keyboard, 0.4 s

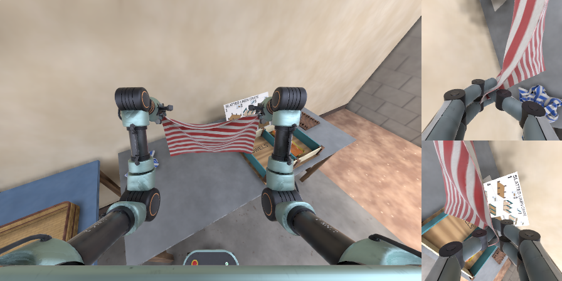R 223 398 515, 0 74 67, 0 -67 74, 0, tips 0 -3 145, 12 3 148, -12 1 146. L -224 398 515, 0 74 67, 0 67 -74, 0, tips 0 2 143, 12 -1 146, -12 -1 146. Base. Head 0 48. Camera 852, 0 74 67, 100 0 0

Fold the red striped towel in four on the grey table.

-
